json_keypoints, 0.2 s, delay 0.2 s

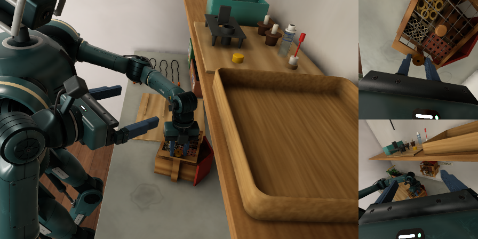R 341 -332 505, 78 62 -13, 61 -79 -7, 110. L 494 -85 147, 1 0 -100, 100 6 1, 35. Base. Camera 352 -792 822, 14 79 -60, 99 -10 11
{"right": {"points": [247.8, -405.8, 520.4, 300.9, -280.6, 509.7, 380.8, -382.7, 500.7]}, "left": {"points": [492.9, -85.5, 267.3, 521.3, -83.4, 147.5, 465.9, -86.8, 147.2]}, "base": [0.0, 0.0, 0.000]}

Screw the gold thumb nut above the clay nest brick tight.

{"right": {"points": [247.8, -405.8, 520.3, 300.9, -280.6, 509.6, 380.8, -382.8, 500.6]}, "left": {"points": [492.7, -85.4, 267.1, 514.2, -83.9, 147.3, 472.6, -86.1, 147.0]}, "base": [-0.1, 0.2, 0.000]}
